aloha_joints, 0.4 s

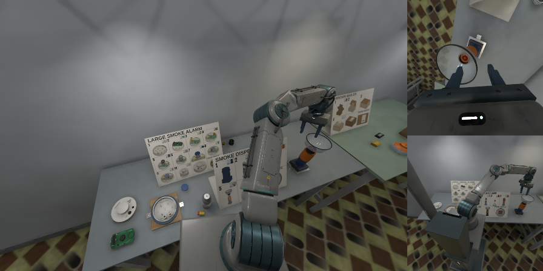R joints 16 65 -67 59 45 81 -15, 507 -479 264, -17 -14 -98, 77 60 -22, 58. Torso joints 600. Base. Camera 4 143 813, 70 -6 -72, -9 -100 0
[0.287, 1.141, -1.162, 1.030, 0.781, 1.408, -0.264, 0.53, 0.600, 0.000, 0.000, 0.000]

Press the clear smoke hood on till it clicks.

[0.416, 1.071, -1.079, 1.056, 0.853, 1.423, -0.387, 0.99, 0.600, 0.000, 0.000, 0.000]
